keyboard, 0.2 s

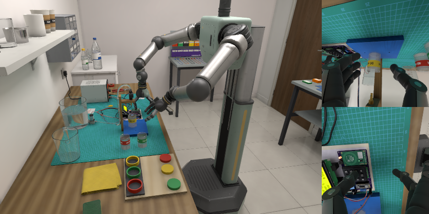R -123 658 1393, 0 100 0, 99 0 15, 79, tips 0 -49 145, 23 102 129, 0 48 146, -23 102 130. L -73 613 1177, -71 70 6, -8 1 -100, 69, tips 0 44 145, 23 -42 147, 0 -43 147, -23 -43 146. Base. Camera 710, 0 42 91, 100 -1 0

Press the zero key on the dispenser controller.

R> d8 s5
